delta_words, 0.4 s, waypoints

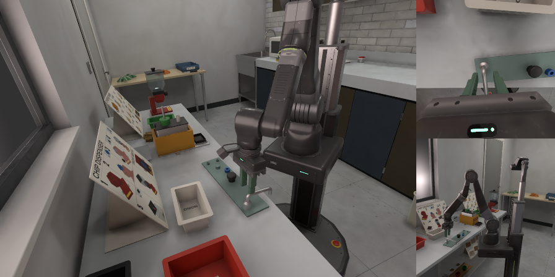R 84 468 557, -5 100 -2, -42 0 91, 34. Base. Camera 564, -4 45 89, 100 9 0

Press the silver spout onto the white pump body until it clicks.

R right 3 down 2 near 6 tipaway 0 B500500500
